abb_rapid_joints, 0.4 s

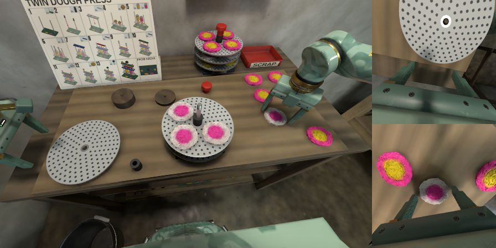R joints 101 72 -92 113 -125 102 55, 473 -358 37, 0 0 -100, -70 -71 0, 84. L joints 94 82 -80 123 123 -109 -13, 423 379 69, 0 0 -100, -100 -1 0, 93. Torso joints 191. Base. Head -7 56. Camera 205 -9 430, 55 -7 -83, -12 -99 0
T_ROB_R: MoveAbsJ [100.9,71.6,-92.4,113.4,-125.5,101.8,54.8], vmax, fine, tool0;
T_ROB_R: g_MoveTo 84.3;
T_ROB_L: MoveAbsJ [94.1,82.2,-79.6,123.5,123.3,-109.2,-13.2], vmax, fine, tool0;
T_ROB_L: g_MoveTo 93.1;
Set_torso [190.8];
Set_base [0.0,0.0,0.0];
Set_head [-6.9,56.2];

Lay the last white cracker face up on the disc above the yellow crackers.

T_ROB_R: MoveAbsJ [99.2,71.5,-92.6,113.2,-125.8,99.7,55.8], vmax, fine, tool0;
Set_base [-0.1,0.0,0.0];
